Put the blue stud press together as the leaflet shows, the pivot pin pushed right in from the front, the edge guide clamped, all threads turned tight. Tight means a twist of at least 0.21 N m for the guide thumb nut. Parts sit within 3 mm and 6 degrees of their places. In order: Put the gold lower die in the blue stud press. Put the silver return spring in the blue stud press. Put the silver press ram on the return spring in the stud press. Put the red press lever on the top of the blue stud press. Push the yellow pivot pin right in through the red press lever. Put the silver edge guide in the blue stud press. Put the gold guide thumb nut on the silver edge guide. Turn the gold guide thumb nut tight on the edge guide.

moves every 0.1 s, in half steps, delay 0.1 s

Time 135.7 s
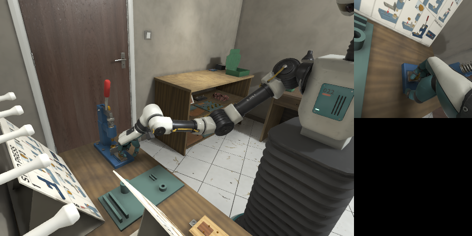C525 R448625415497599514402500479018t514522624i516565624m506543574r490540566l479539560e551589436

R478496497
R488494512i500499500
R499494526i500496500
R507494538
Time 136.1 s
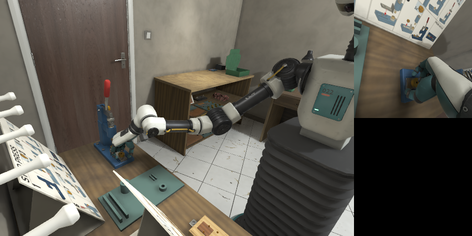C525 R444626415497599514402500479023t514522624i515575626m506543574r490540566l479539560e547585431

R517496542
R527498543
R533498537i500491499
R535498523i501487498
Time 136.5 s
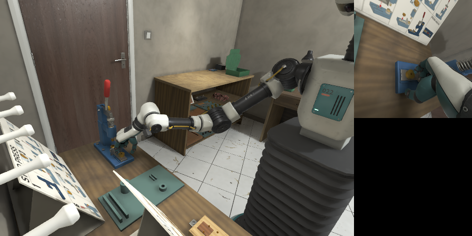C525 R446625423496599514402499479026t514521624i514581626m506543574r490540566l479539560e549587439

R530498503i502488498
R520496486i501495499
R507498472i500501501
R497496462i499503501
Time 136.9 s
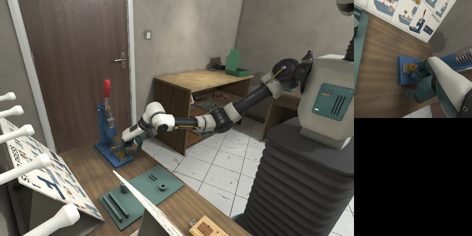C525 R451626423497599514402500479020t514521624i516569624m506543574r490540566l479539560e553590444

R489498458
R479498454i499509501
R471500463i499512502
R469498479i499514502
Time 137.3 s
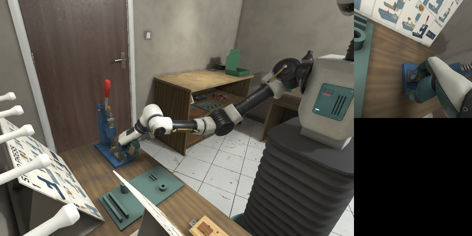C525 R448626415497599514402500479017t514522624i516564624m506543574r490540566l479539560e551589436

R476496497i499511501
R486494512i499500500
R499494528i500496500
R509494538
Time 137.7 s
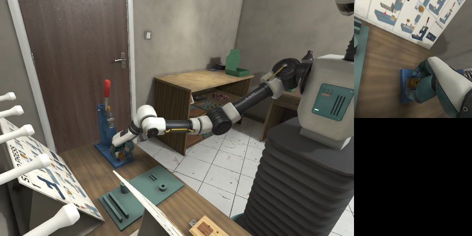C525 R443626415497599514402500479023t514522624i515577626m506543574r490540566l479539560e547585431

R519496540
R527498541i500495499
R533498535i500491499
R535498523i501487499
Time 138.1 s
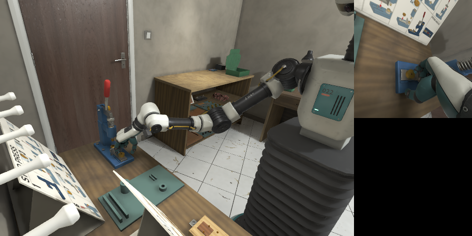C525 R446626423496599514402499479026t514521624i514581626m506543574r490540566l479539560e549587439

R528498503i501488499
R520498488
R507496472i500501500
R497496462
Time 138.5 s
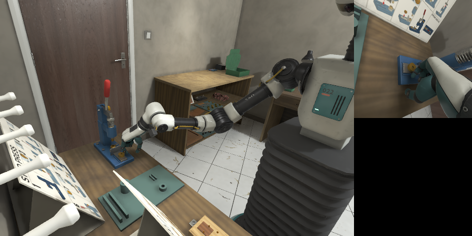C525 R451626423497599514402500479019t514521624i515568625m506543574r490540566l479539560e553590444

R489496458i500505501
R479498454i500509501
R473500463i499513502
R469500477i498515502
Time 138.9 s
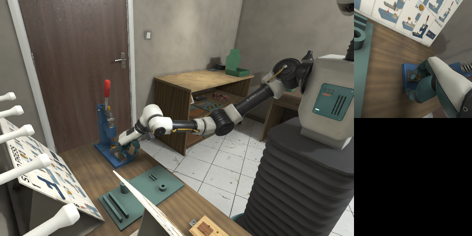C525 R448626415497599514402500479017t514522624i516565624m506543574r490540566l479539560e551589436

R476498497
R486494512i500499500
R499492528i500496500
R509494538i500495500
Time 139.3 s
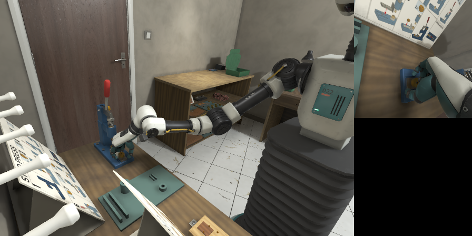C525 R443626415497599514402500479023t514522624i515576626m506543574r490540566l479539560e547585431

R519496540
R527498543
R533498537i500491499
R535498523i501487498
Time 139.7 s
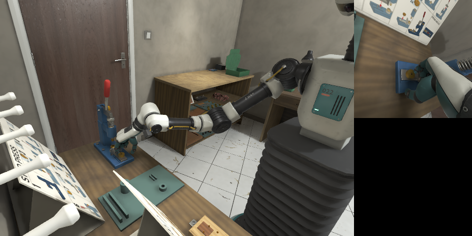C525 R446626423496599514402499479026t514521624i514581626m506543574r490540566l479539560e549587439

R528498503i502488498
R520498486i501494499
R507498472i500501500
R497496462i499503501
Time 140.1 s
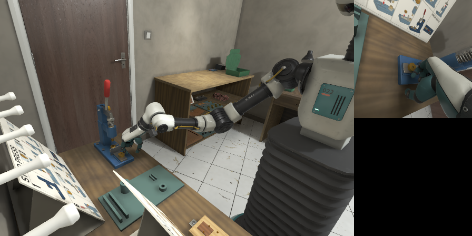C525 R451626423497599514402500479019t514521624i516568624m506543574r490540566l479539560e553590444

R487496456i499505501
R479498452i499509502
R473500463i499514503
R469500479i499515502
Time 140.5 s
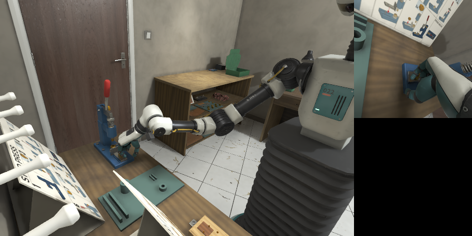C525 R448626415497599514402500479017t514522624i516565624m506543574r490540566l479539560e551589436

R476496499i499509501
R486494512i500499500
R501494528i500496500
R509494536i500495499
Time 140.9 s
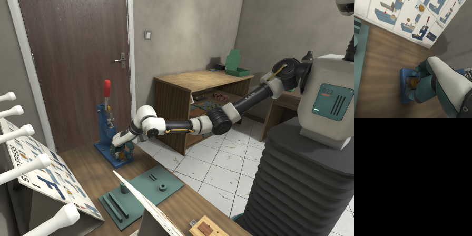C525 R443626415497599514402500479023t514522624i515576626m506543574r490540566l479539560e547585431

R517494540
R525496543i500495499
R533498537i500491499
R535498523i501487499
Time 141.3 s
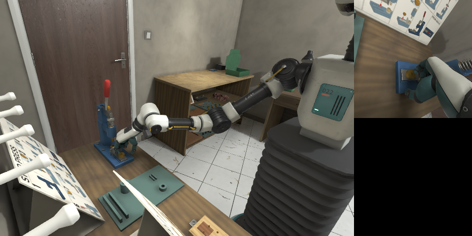C525 R446626423497599514402500479026t514521624i514581626m506543574r490540566l479539560e549587439

R530496503i501488499
R520496486i501492499
R507496472i500500501
R497498462i500503501
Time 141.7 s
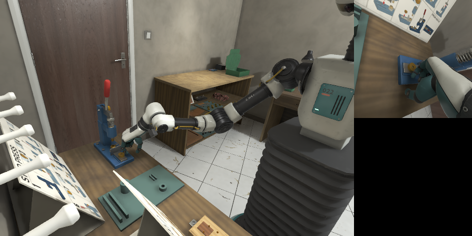C525 R451626423497599514402500479019t514521624i516568625m506543574r490540566l479539560e553590444

R489498458i500506501
R479498454i499510501
R477500465i499513502
R486498482i498514501
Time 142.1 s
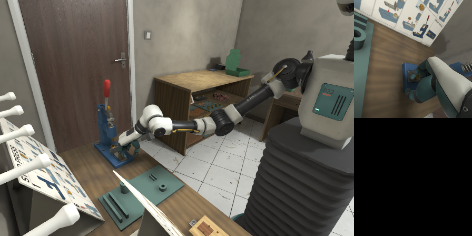C525 R448626415497599514402500479018t514522624i516566624m506543574r490540566l479539560e551589436

Ri499508500
Ri500499500
R504494502i500496500
hold
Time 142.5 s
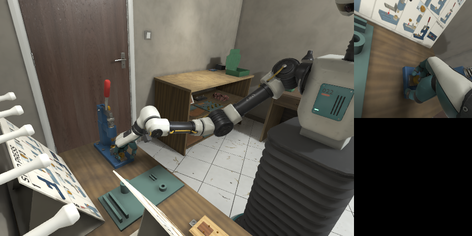C525 R447626414497599514402500479023t514522624i515576625m506543574r490540566l479539560e549587433

R500496498
R492496496
R484496496
R484496506
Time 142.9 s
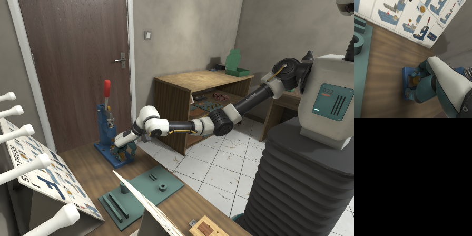C525 R446626414497599514402500479022t514521624i515573625m506543574r490540566l479539560e549587432

R490496518
R503496532
R513496540
R523496541
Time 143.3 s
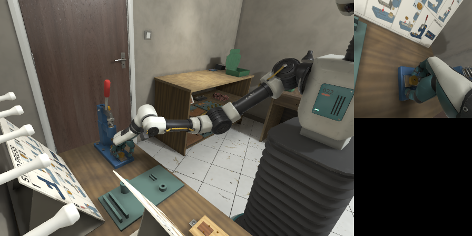C525 R444626418497599514402500479023t514521624i515576626m506543574r490540566l479539560e547585433

R529496543i500494499
R535498529i500489499
R534498513i501488499
R526498493i501490499
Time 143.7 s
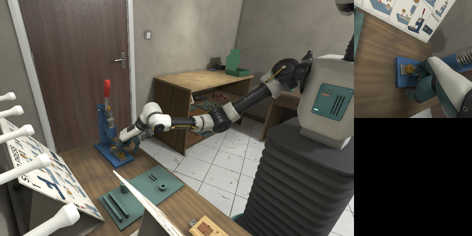C525 R449626425497599514402500479022t514521624i514574625m506543574r490540566l479539560e551588442

R514496480i501497500
R501496466i500501500
R491496460i500503501
R483498454i500507501
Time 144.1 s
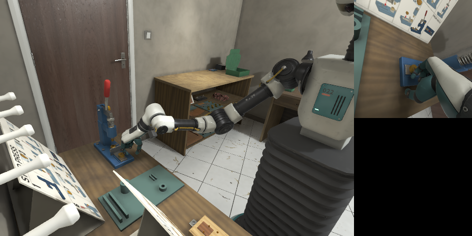C525 R451626421497599514402500479017t514522624i516564624m506543574r490540566l479539560e553590442

R475498457i499512502
R471500471i498515502
R472498487i498514502
R482496504i499503500
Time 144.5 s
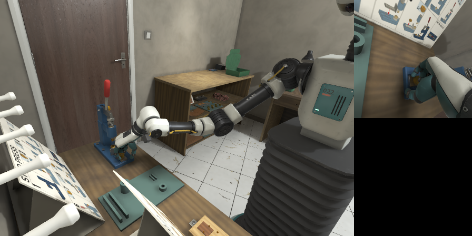C525 R446627414497599514402500479022t514522624i515574625m506543574r490540566l479539560e549587432

R492492520i500497500
R505494534
R513494540i500496500
R523498539
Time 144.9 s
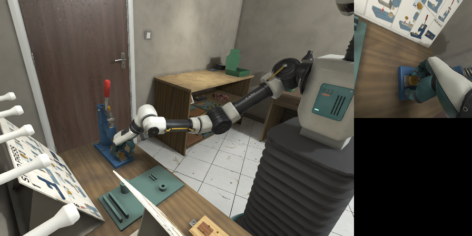C525 R444626418497599514402500479023t514521624i515577626m506543574r490540566l479539560e547585433

R529498541i500493499
R533500531i501489499
R532498515i502487498
R526496493i502489499
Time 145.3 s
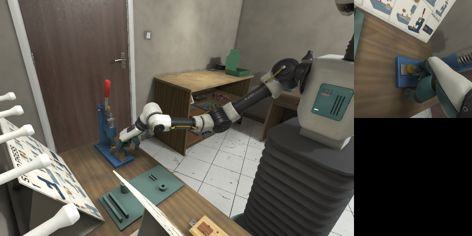C525 R449627425497599514402500479023t514521624i515575625m506543574r490540566l479539560e551588442

R516496480i500497500
R501498466i499502501
R491496460i499504500
R483496454i500507501
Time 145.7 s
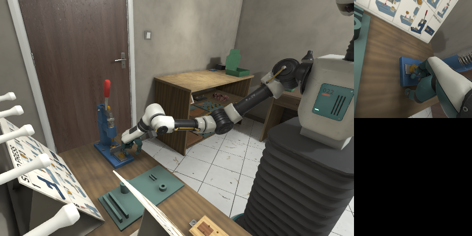C525 R451627421497599514402500480017t514522624i515564624m506543574r490540566l479539560e553590442

R475498457i499512502
R469500469i499515503
R472498487i498515502
R482496504i499506500
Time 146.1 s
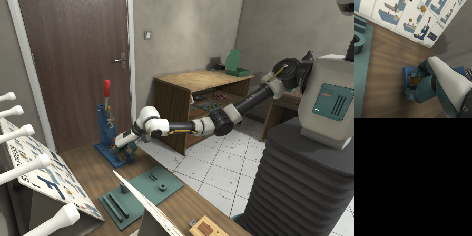C525 R446627414497599514402500479022t514522624i515574626m506543574r490540566l479539560e549587432

R492494520i500498499
R505494534i500495499
R513494540
R523496539i500497500
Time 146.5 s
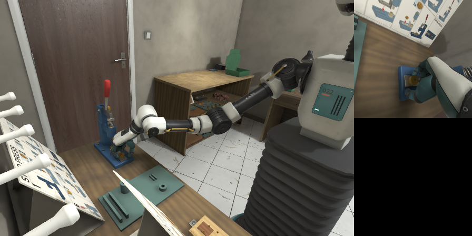C525 R444627418497599514402500479024t514521624i515577625m506543574r490540566l479539560e547585433

R529498541i500493500
R533498529i501489499
R532498515i502487499
R526496493i501489499
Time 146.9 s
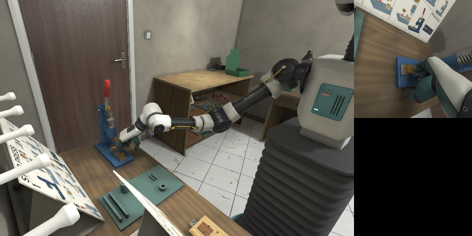C525 R449627425497599514402499479023t514521624i515575625m506543574r490540566l479539560e551588442

R516496480i500496500
R501498466i500502500
R491498460
R483498454i500507501
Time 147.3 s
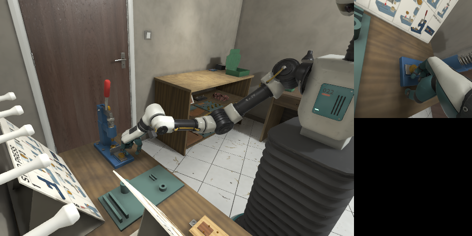C525 R451627421497599514402500480017t514522624i516564624m506543574r490540566l479539560e553590442

R475498457i499513502
R469500471i498515503
R472500487i498514502
R482496504i499503500
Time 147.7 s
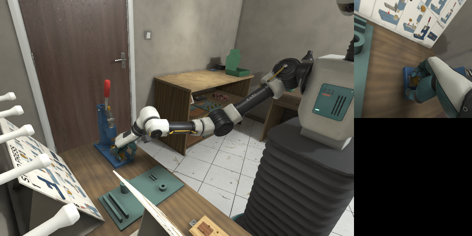C525 R445627414497599514402500479022t514522624i515575626m506543574r490540566l479539560e549587432

R494492520i500497500
R505492534i500495500
R513494540
R521498542
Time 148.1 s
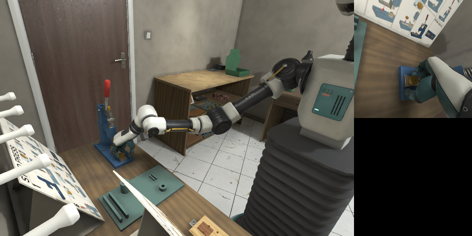C525 R444627418497599514402500479023t514521624i515576626m506543574r490540566l479539560e547585433

R529498543i500493499
R535498533i500488498
R534498515i501486498
R526498493i501490498
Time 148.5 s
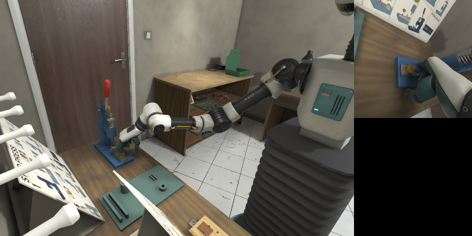C525 R449627425497599514402500479022t514521624i515574625m506543574r490540566l479539560e551588443

R514496480i500498500
R501496466i500502501
R491496458i500503501
R485498450i500507501
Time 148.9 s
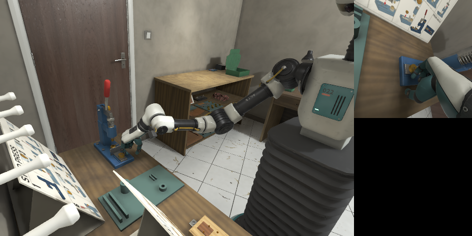C525 R451627422497599515402500480017t514522624i515565624m506543574r490540566l479539560e553590442

R477498447i500511502
R471502465i499516503
R470502487i499514502
R472496513498498508500i499504500
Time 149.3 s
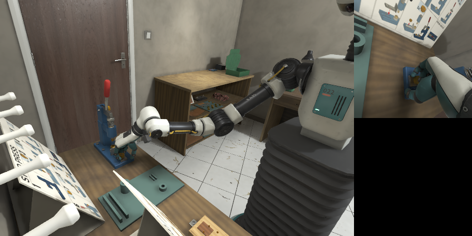C525 R446627414497599514402500479022t514522624i515574626m506543574r490540566l479539560e549587432

R477492531496498514500i500497500
R487494528496498514500
R496494510498500506500i500496500
hold
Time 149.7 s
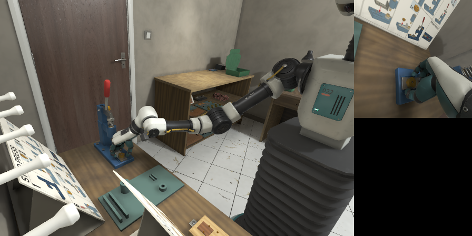C525 R441627418490599512403493478022t514521624i515574626m506543574r490540566l479539560e547586434

hold
hold
Rt501499501i500501500
Rt500492502i501509501m500501511
Rt500480502i504521501m499515535
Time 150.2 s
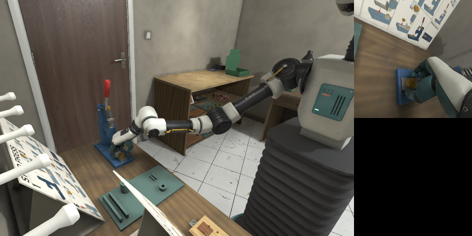C525 R441627418490599512403493478022t515521624i515573626m506543574r490540566l479539560e548586434

Rt500472499i504524500m499537547
Rt501475497i506520498m500558538
Ri505513497m501544517
Rm502528503
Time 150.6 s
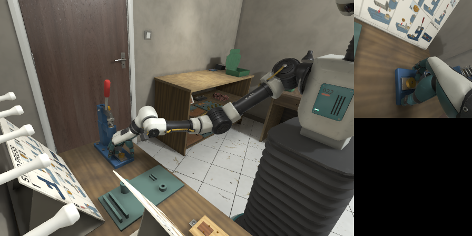C525 R441626418490599512403493478077t515495625i520598626m505575622r490540566l479539560e547585434

Ri502504499m501513499
hold
Rm500504500
hold
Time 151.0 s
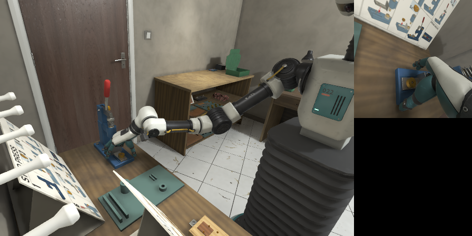C525 R441627418490599512403493478096t515488623i524606624m506606625r490540566l479539560e548586434

R504496500500498500500t500513501i500492501m500491500
R504496500500494502500t500516501i500488501m500488500
R502496500500490502500t499515501i500487501m500488500
R502496500502486500500t499512500i500488500m500488500
R502494500502484500500t500514500i500488500m500488500
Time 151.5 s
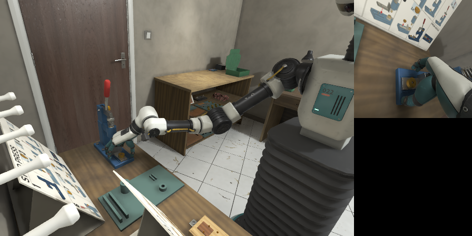C525 R441627418489599512403492475077t515503624i524594625m506595625r490540566l479539560e548586435

R504494500500482500500t500514500i500489500m500488500
R504496500500482500500t500512500i500489500m500488500
R504496502500482500500t500503500i500489500m500488500
R504494500500482500500t500502500i500495500m500495500
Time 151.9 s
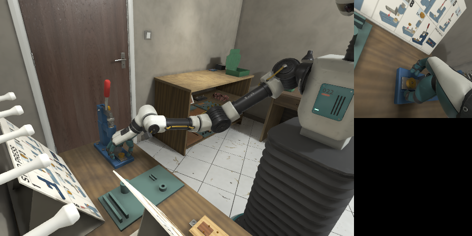C525 R441627418488599511407493464048t515518625i524580626m506581625r490540566l479539560e547585437

R504494500500480500500t500502500i500495500m500495500
R504496500500480500500i500498500m500499500r500500499l500500499
R504496502500482500500t500500499r500500499
R504496500500482500500t500504499i500497499m500498499
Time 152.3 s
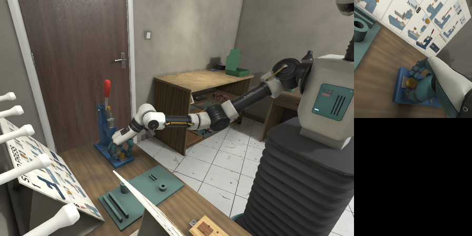C525 R441627418487599510413493452037t515521625i524573626m506573625r490540566l479539560e547584440

R504496500500482500500t500501500i500499500m500499500r500500501
R502494500500482500500r500500501l500500501
R502494500500482500500i500501500
R504494500498482500500
